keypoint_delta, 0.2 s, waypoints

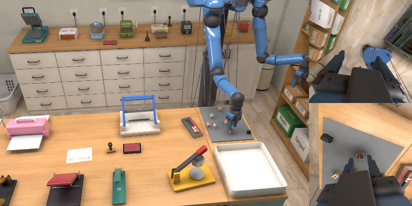R 504 1203 1361, 0 100 -1, -82 0 -58, 42. L 1108 1165 1806, 0 100 0, -90 0 -44, 94. Base. Camera 1266, 0 60 80, 100 0 0

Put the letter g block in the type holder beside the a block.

R499510503 L500500500 B500500500
